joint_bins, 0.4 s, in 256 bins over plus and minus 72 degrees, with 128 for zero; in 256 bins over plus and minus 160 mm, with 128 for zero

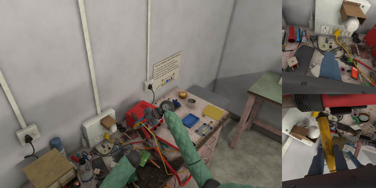R joints 37 -2 2 89 -130 94 89, 929 -78 211, 32 78 -53, -83 -3 -55, 21. L joints 55 37 -68 111 10 -76 -109, 867 107 170, 85 3 -53, 4 -100 0, 0. Torso joints 684. Base. Camera 160 386 1095, 68 -43 -59, -54 -84 0

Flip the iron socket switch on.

130 128 130 118 131 126 121 0 128 128 128 128 128 128 128 1 129 128 128 128
